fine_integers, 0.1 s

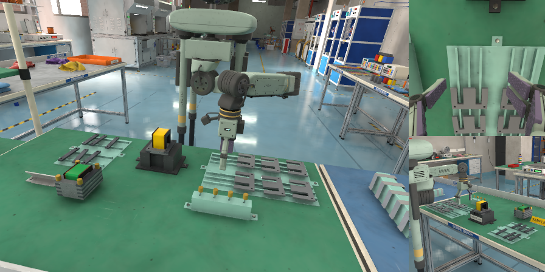R 635 147 74, 0 -1 -100, -100 -1 0, 104. Base. Camera 1325 186 466, -90 -14 -42, -18 98 6
63523,14708,7411,22234,-22077,63,10356,0,0,0

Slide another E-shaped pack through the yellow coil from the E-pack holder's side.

64737,19328,6345,22300,-22110,28,10357,2,3,1
